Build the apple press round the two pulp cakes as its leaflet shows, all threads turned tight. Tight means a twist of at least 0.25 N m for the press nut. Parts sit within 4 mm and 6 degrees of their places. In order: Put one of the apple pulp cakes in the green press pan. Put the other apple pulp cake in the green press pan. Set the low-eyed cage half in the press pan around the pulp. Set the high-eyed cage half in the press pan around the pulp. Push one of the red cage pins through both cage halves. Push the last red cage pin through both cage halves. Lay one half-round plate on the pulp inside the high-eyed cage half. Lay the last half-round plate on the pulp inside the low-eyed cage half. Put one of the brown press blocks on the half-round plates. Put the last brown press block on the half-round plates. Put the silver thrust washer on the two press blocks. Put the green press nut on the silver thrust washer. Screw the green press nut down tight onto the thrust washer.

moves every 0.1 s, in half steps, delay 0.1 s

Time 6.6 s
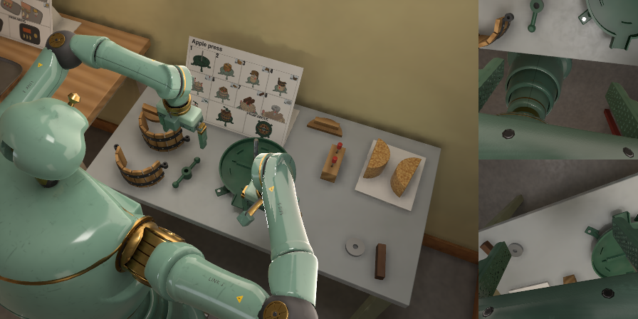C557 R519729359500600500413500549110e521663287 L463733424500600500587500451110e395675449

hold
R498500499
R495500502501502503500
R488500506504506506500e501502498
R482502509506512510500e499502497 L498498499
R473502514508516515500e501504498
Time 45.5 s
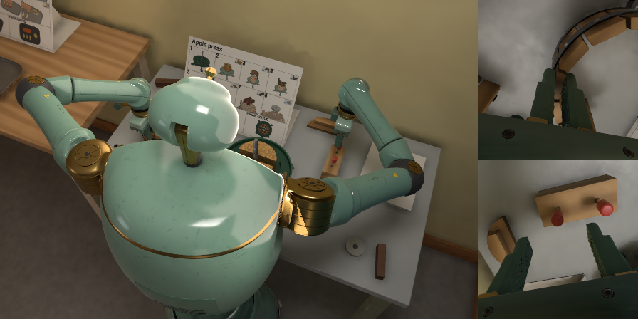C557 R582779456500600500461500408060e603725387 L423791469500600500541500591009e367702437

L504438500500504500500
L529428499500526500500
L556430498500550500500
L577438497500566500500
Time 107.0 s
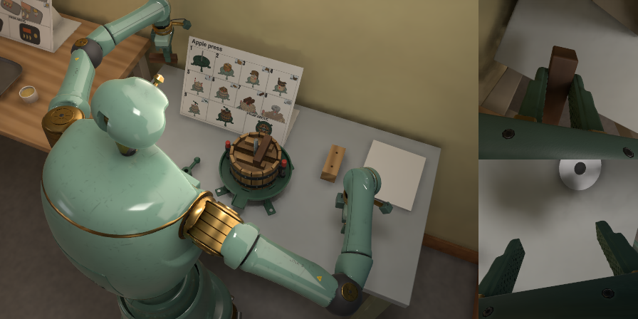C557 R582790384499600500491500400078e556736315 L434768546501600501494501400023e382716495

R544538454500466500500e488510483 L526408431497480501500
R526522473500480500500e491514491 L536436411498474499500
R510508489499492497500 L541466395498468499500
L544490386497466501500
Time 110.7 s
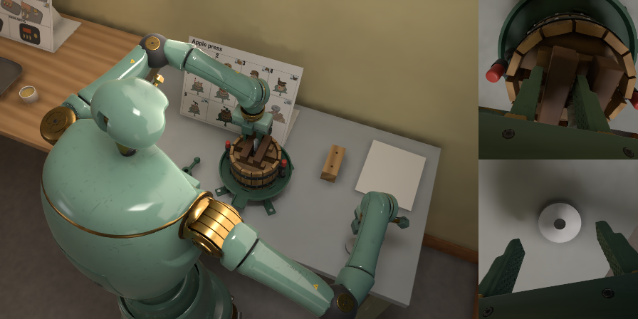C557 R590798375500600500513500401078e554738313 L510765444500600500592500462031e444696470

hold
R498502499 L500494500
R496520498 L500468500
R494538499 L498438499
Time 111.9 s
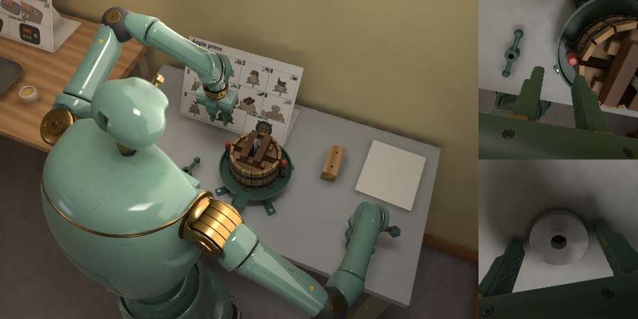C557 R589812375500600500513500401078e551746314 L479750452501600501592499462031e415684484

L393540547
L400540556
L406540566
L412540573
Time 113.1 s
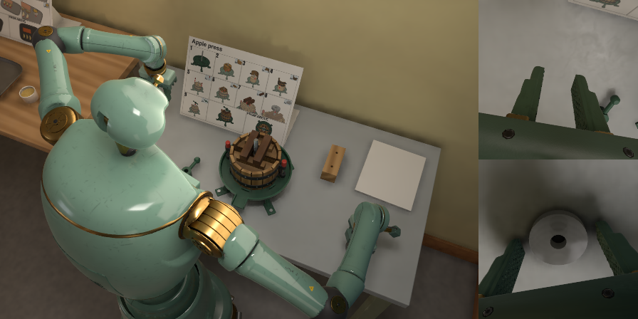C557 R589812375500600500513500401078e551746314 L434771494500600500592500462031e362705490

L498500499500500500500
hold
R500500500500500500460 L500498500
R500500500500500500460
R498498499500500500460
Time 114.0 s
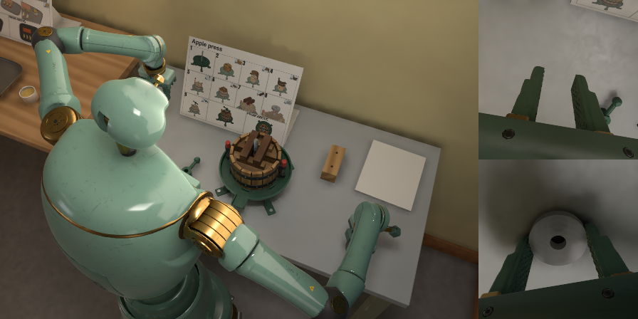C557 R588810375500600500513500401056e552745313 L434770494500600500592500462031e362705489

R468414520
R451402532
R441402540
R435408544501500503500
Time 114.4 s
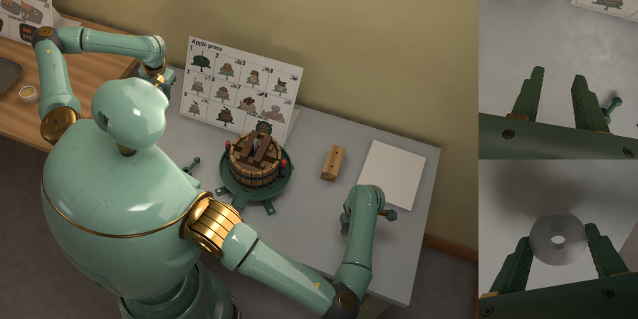C557 R579790382501600500513499401056e556733313 L434770494500600500592500462031e362705490

R429412546
R427412547
R428414550
R426416553
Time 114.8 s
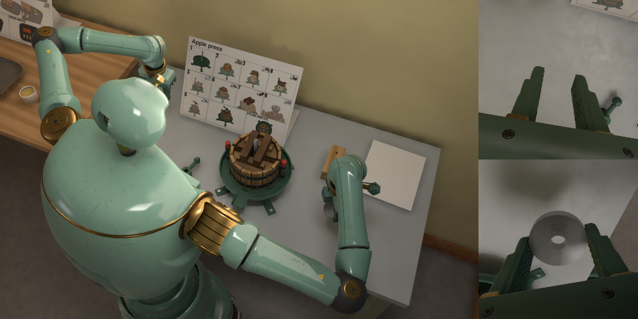C557 R564772392500600500513500401056e560731321 L434770494500600500592500462031e362705490

R420420555
R418428556e524466585
R412438560e522450584
R408446562e516442592
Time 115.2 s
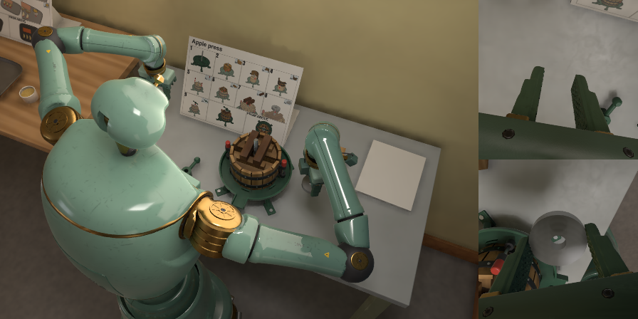C557 R546757405500600500513500401056e566725339 L434770494500600500592500462031e362704489

R405458563e507446601
R402470566e497458609
R401480568
R398488569
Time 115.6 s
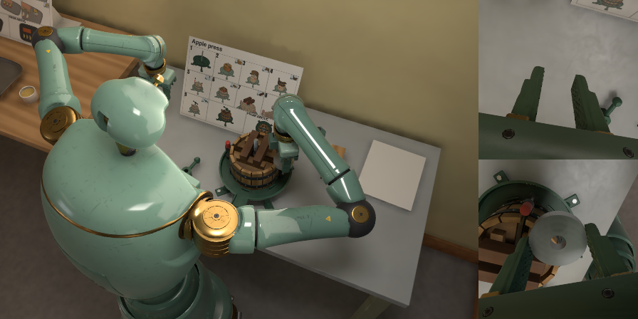C557 R526750419500600500513500401056e565715363 L434770494500600500592500462031e362704489

R399494567
R405494565
R423496550e459496585
R446496534
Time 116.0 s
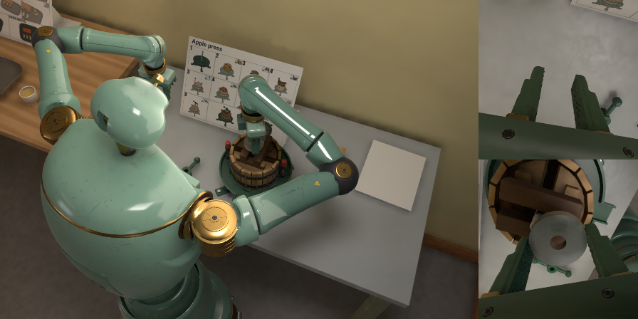C557 R507750433500600499513499401056e558712385 L434771494500600500592500462031e362705490

R472498518
hold
R498498499
hold
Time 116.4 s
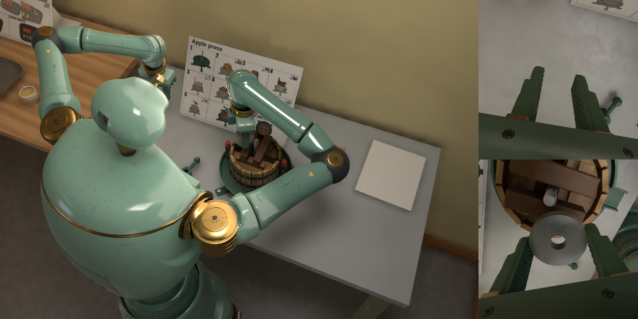C557 R503750435500600500513500401056e556712389 L434770494500600500592500462031e362705489

R502498501
R514498502
R530496503498500499500
R534496503
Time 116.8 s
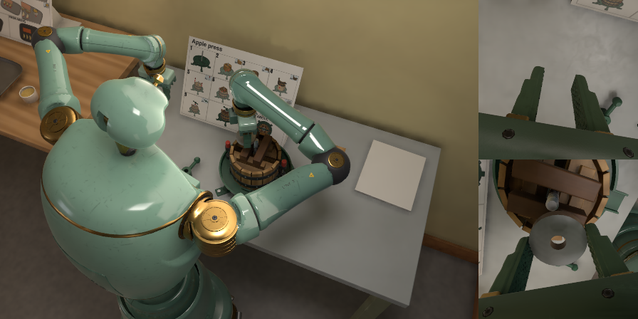C557 R507750436500600500513500401056e556713387 L434770494500600500592500462031e362705489

R530498503
R521498503501500498500
R514498502
R507504499
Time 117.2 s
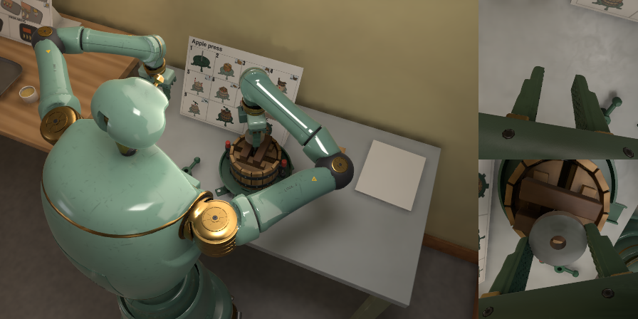C557 R512750437500600499513499401056e558713385 L434770494500600500592500462031e362705489

R501512498
R500520500
R500528500
R498532499
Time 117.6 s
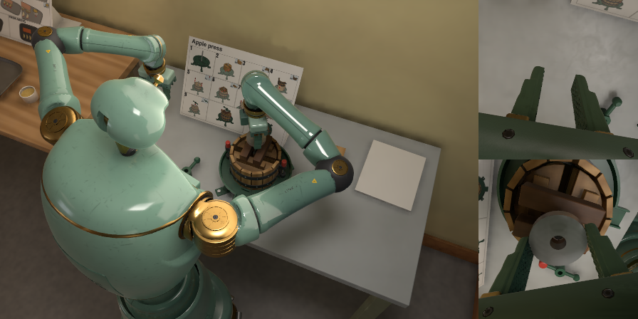C557 R512754437500600499513499401056e558717384 L434770494500600500592500462031e362705489

R498530499
R499524497
R499516497
R500506500e497514501
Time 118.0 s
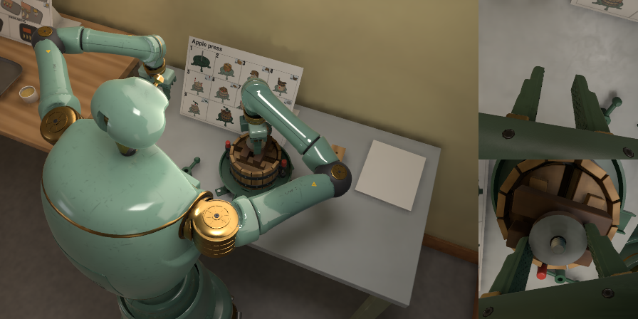C557 R512760437500600500513499401056e558722384 L434770494500600500592500462031e362705489

R500500500
hold
hold
R499500497500500500514 L499500497500500500523
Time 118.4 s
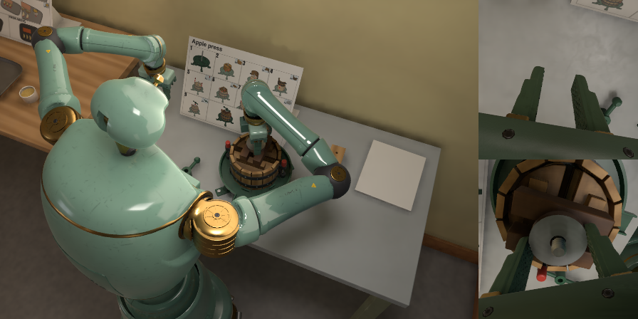C557 R512761437500600500513500401056e558723384 L434770494500600500592500462031e362705489

hold
hold
L500498500
R500484500 L506508487500506500500
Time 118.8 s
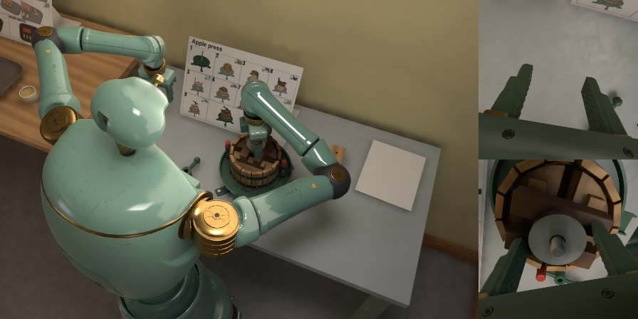C557 R512761437500600500513500401070e558723384 L434771494500600500592500462054e362705489

R500454500 L516528461500514500500
R518442491500504500500 L528546438500524500500
R551450478500508500500 L536560420500530500500
R582474468500510500500 L540568408500534500500
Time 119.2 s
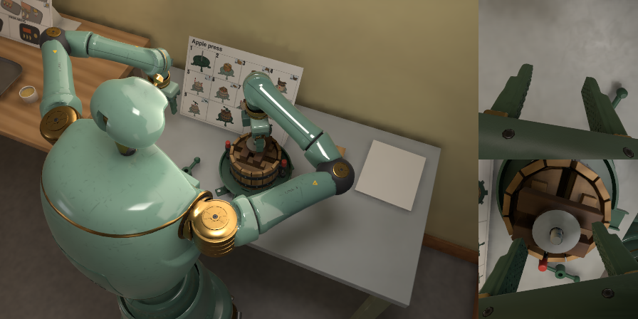C557 R517751435501600500510500401070e560714380 L439780482500600500585500447054e370708492

R598502462500514500500 L541570404501536498500
R599530459499514502500e525536419 L535560417501530498500
R594548461500514500500e517552422 L526544437500522500500
R590562465501512498500 L516528461498514499500
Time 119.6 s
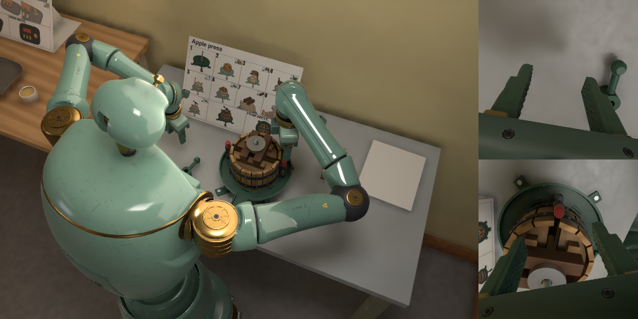C557 R538756426500600500500500400070e565721362 L446793464499600500571501430054e385717495

R582568468501510498500 L506510483
R568562473500510500500 L500502496
R550548479500508500500
R528530487501504498500 L500498500500502500500
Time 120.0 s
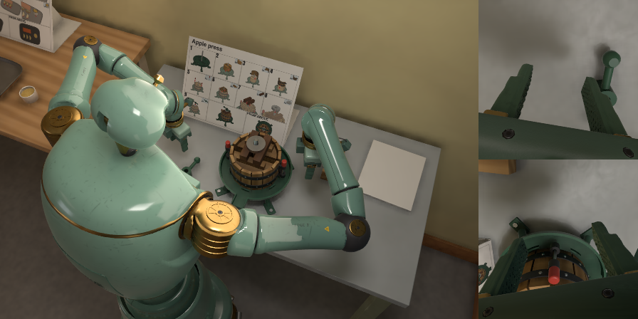C557 R553769420499600500493500400070e565729351 L447795462500600500569500428054e386718495

R512512494
hold
hold
hold
hold
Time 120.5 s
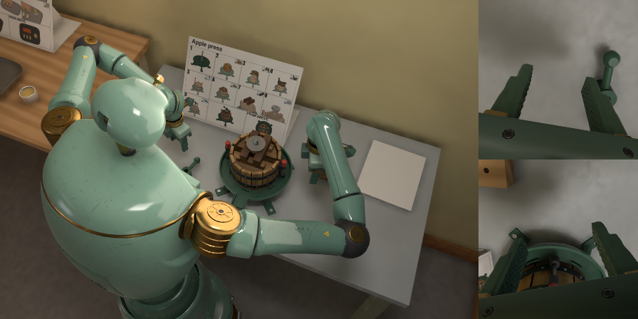C557 R555771419500600500492500400070e565730349 L447795462500600500568500427054e386718495

B499498502
B497491508
B494480517
B490471525
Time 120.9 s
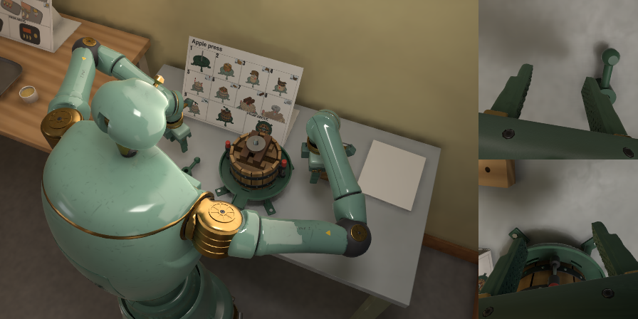C557 R556770420500600500495500400070e568730349 L447795459500600499570499429054e386718490

L502498496 B488464530
B487460534
B487458536
B487459535
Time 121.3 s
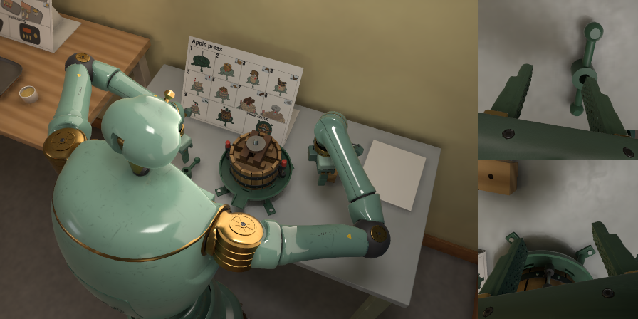C557 R561770418500600500505500400070e580730350 L449795447500600500577500436054e384718471

B488463531
B491470525
B493479518
B496489509
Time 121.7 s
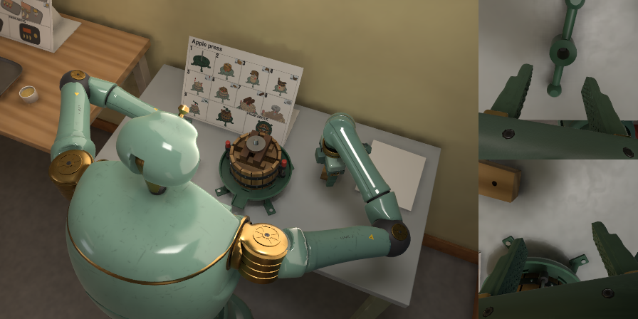C557 R566771417500600500512500401070e590730351 L451795437500600500582500443054e385718457

hold
hold
hold
hold
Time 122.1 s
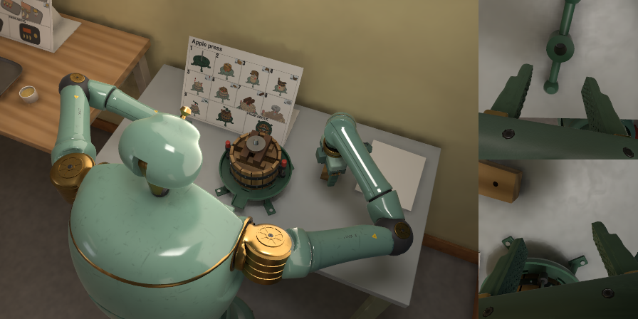C557 R566771417500600500513500401070e590730351 L451795437500600500582500443054e385718456

hold
hold
L505516513
L511536523500498500500
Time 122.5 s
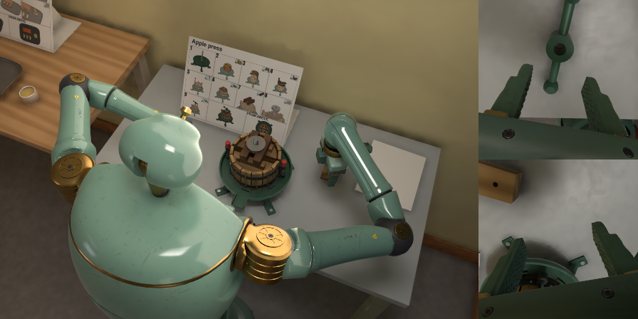C557 R566770417500600500513500401070e590730351 L452796438500600500582500443054e385719456

L509550522
L507556514
L502548505
L500534500
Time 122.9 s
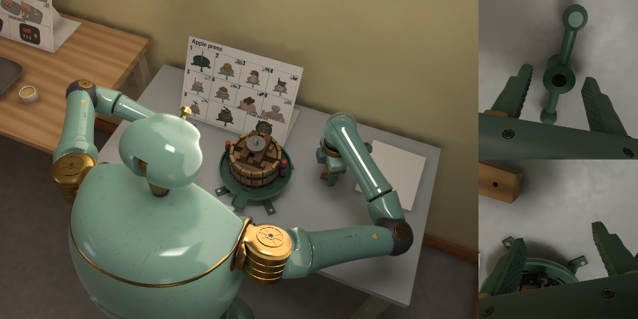C557 R566771417500600500513500401070e590730351 L454807441500600499583500444054e388726456

L500518500
hold
hold
hold
L498498499502500501460
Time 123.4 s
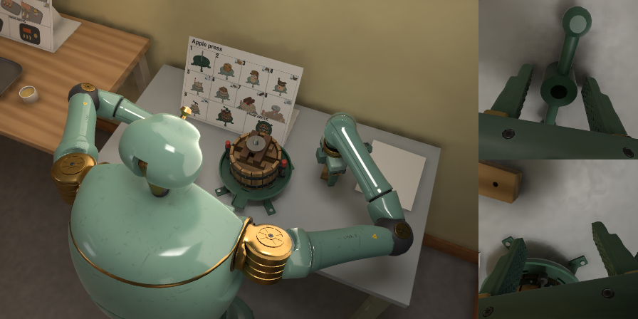C557 R566771417500600500513500401070e590730351 L454810441500600500583500444054e388727455

L498500499502500501460
L501500498500500500460
L500500500500500500490
L500484500500500500490
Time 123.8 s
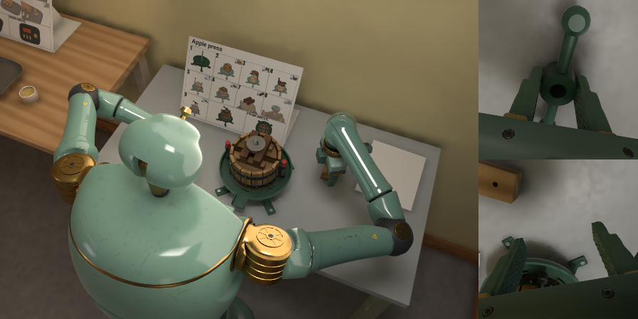C557 R566771417500600500513500401070e590730351 L454810441500600500583500444034e388727455

L500456500500500500490
L507424499500498500500
L518400500500496500500
L535392501500490500500
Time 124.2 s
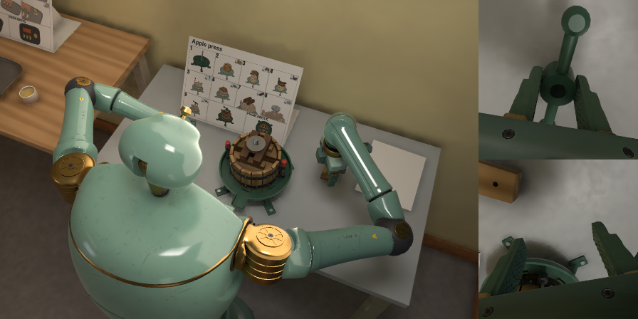C557 R566770417500600500513500401070e590730351 L455795441500600500583500445034e388718457

L555396502500486500500
L569402504500482500500
L575406505500480500500
L580412505500480500500
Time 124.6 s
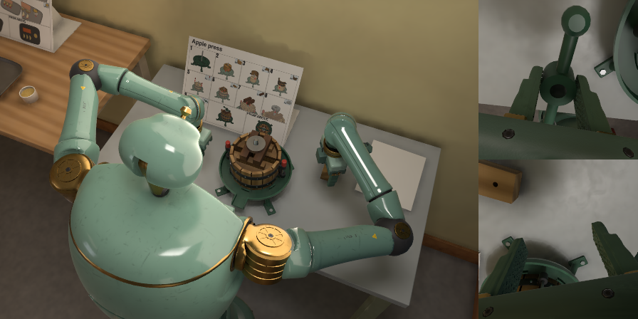C557 R566771417500600500513500401070e590730351 L469774442500600500590500456034e400703457

L584418505501478498500
L589424505501476498500
L593430505501476498500
L598436505501474498500
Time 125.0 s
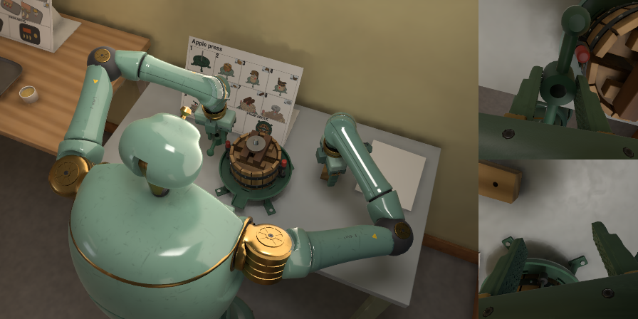C557 R566771417500600500513500401070e590730351 L488758443500600500596500473034e418691454

L598442505501474498500
L584454505501476498500
L564468504501482498500
L539482503501490498500
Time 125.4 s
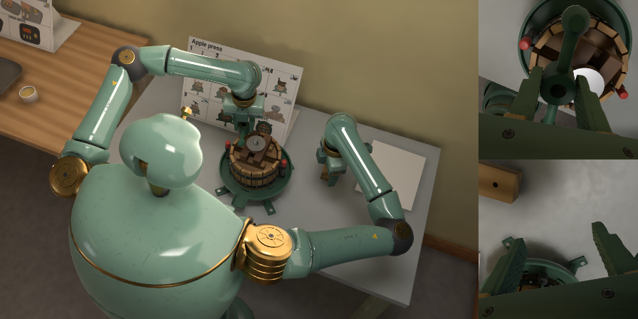C557 R566771417500600500513500401070e590730351 L507748444500600500600500490034e435686447

L515492501
hold
hold
hold
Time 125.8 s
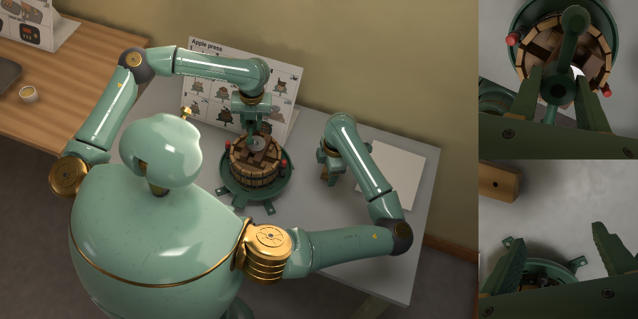C557 R566771417500600500513500401070e590730351 L509747444500600500600500492034e437686446

L509498482
L517500464
L518500462
L511500472
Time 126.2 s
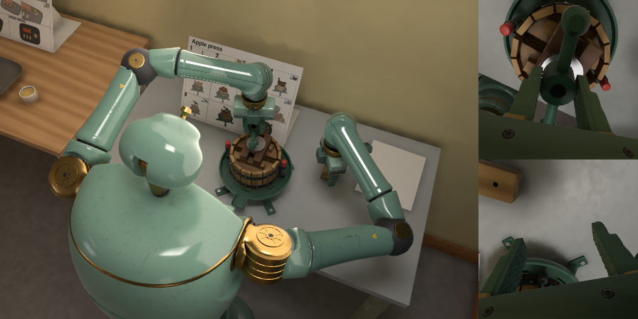C557 R566771417500600500513500401070e590730351 L512748438500600500600500492034e440685444

L504506487
L502512496
L500516500
L498514499
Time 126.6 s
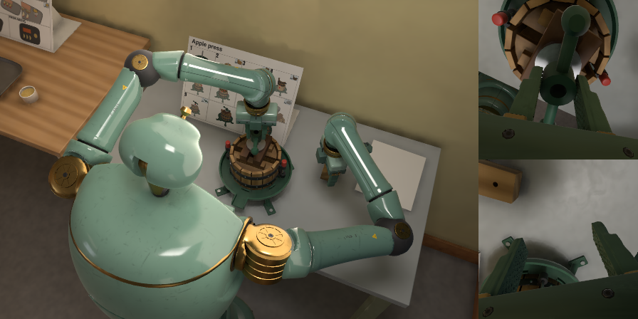C557 R566771417500600500513500401070e590730351 L513751437500600500600500492034e441686444

L498508499
hold
hold
L498502499503544499500
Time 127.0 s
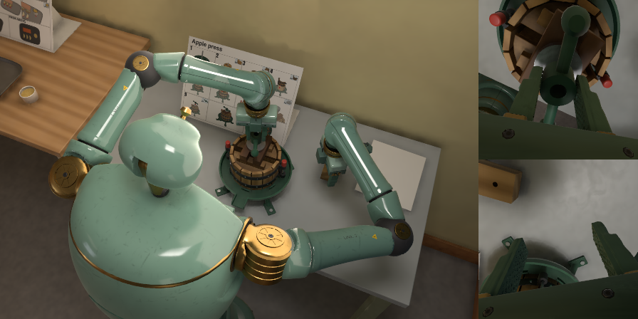C557 R566771417500600500513500401070e590730351 L513751436500600500600500492034e441687444

L498502499501588498500
L498502499500604500500
L498502499500604500500
L498502499500604500500
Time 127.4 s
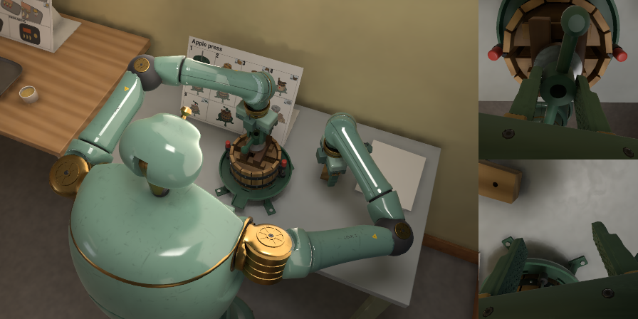C557 R566771417500600500513500401070e590730351 L513751436501600500569500428034e441695447

L497502501500606500500
L497504501500606500500e505552509
L497504501500604500500
L497504501499604502500
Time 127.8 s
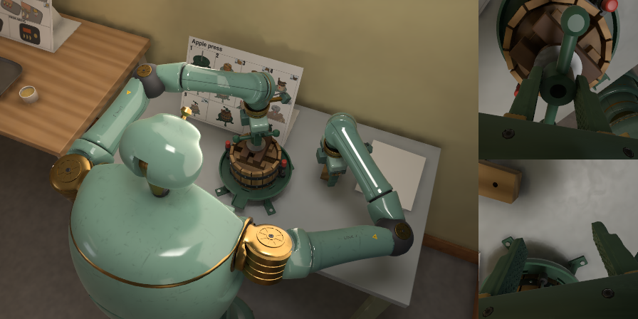C557 R566771417500600500513500401070e590730351 L513751436501600500496500400034e441704449

L497504501499606502500
L497504501498606499500
L497504501498604499500e510548498
L497504501499604502500
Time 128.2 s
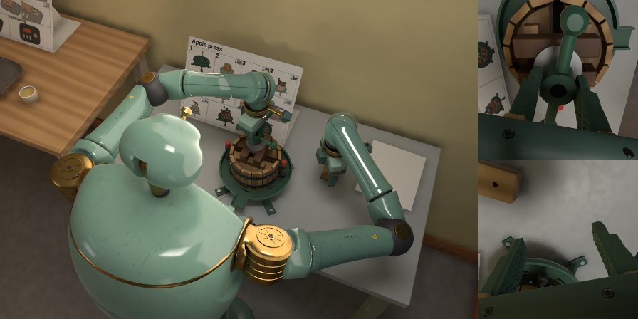C557 R566771417500600500513500401070e590730351 L513751436501600500426500433034e443713448

L497504501499606502500
L498504499500606500500
L498504499498598499500e504524495
L498504499499560502500
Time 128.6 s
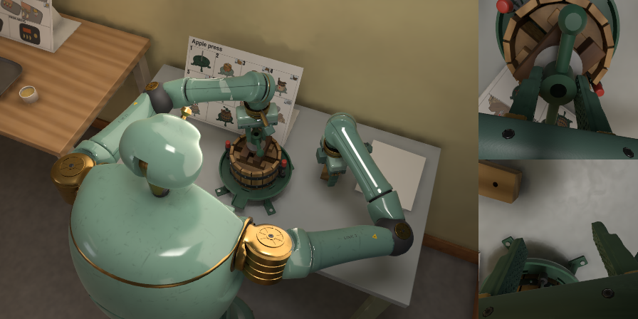C557 R566771417500600500513500401070e590730351 L513752436500600500400500505034e444719447

L498504499499520502500
hold
hold
L500498500500500500500
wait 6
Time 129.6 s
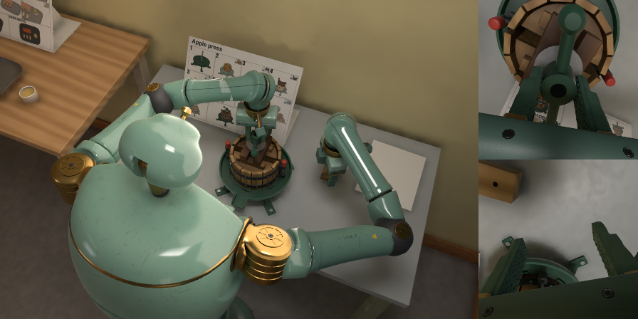C557 R566770417500600500513500401070e590730351 L513752436500600500401500514034e444720447

hold
L500500500500500500514
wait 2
L499498497
L499496497
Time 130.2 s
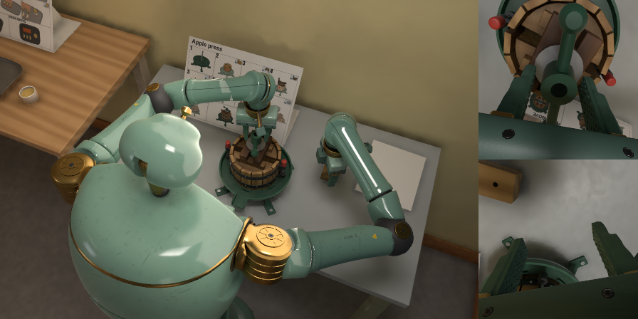C557 R566771417500600500513500401070e590730351 L513752437500600500401500514048e445720447

L498486499
L498476499e501470503
L498468499e498456504
L498468499
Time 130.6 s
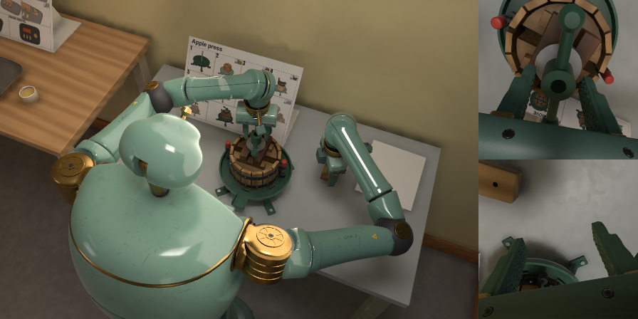C557 R566771417500600500513500401070e590730351 L513748436500600500401500514048e444714447

L498480499
hold
L500498500
hold
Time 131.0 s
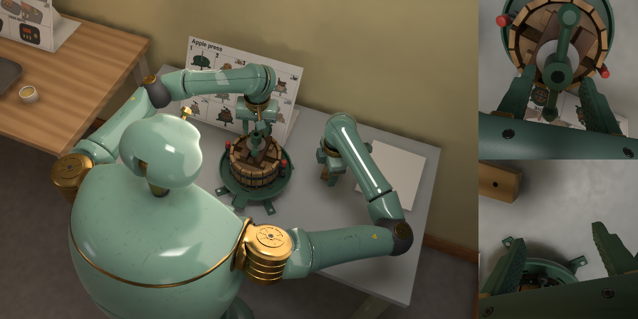C557 R566771417500600500513500401070e590730351 L513745436500600500401500514048e444711448

L495498497500500500460
L477498489500500500460
L460500481500500500467
L453502478
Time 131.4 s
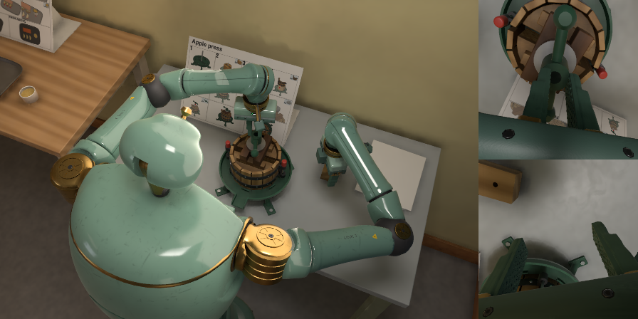C557 R566771417500600500513500401070e590730351 L509745435500600500401500514003e440711450

L454504480
L469516494
L487526509
L492524525
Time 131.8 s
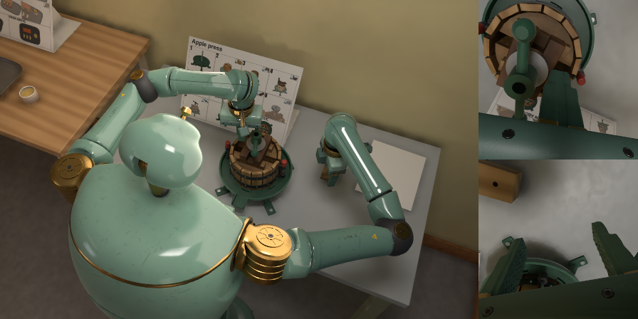C557 R566770417500600500513500401070e590730351 L502747433500600500401500513000e434713452

L494518539
L509510555
L529504560e525516490
L559500553e557512474
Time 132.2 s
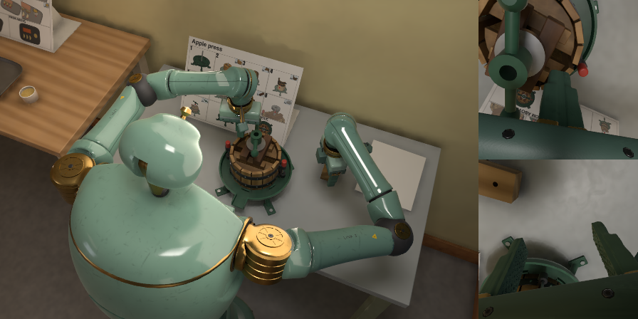C557 R566770417500600500513500401070e590730351 L503751443500600499401500513000e435717452

L582500533e584504458
L588500491e589498449
L581500457503500499500e578494449
L554500424e549496463
